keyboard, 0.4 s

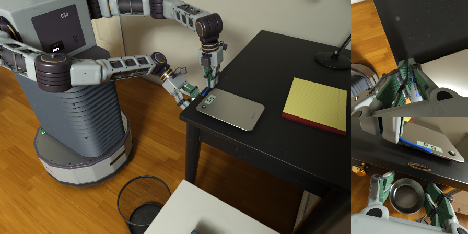R 81 630 786, 70 56 -45, -54 1 -84, 77. L 156 541 817, 16 99 -1, 82 -14 -56, 7. Camera 1335, 0 67 74, 100 -1 0

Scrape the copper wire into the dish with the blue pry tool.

R> d1 w1 x9 L> a4 r13 w6 i13 q1 l3
